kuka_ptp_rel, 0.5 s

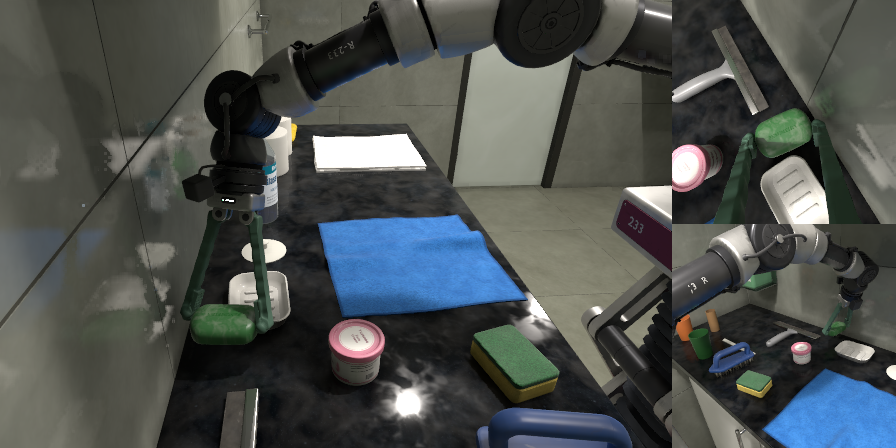R joints -3 70 -15 47 -137 -62 -94, 782 66 68, 13 39 -91, 95 -31 0, 83. Torso joints 313. Camera 692 536 461, -9 -87 -49, -100 9 2

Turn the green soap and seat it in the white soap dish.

PTP_REL {A1 -1.09, A2 -6.66, A3 -0.14, A4 15.42, A5 3.37, A6 13.32, A7 9.62}
GRIP(77.8)
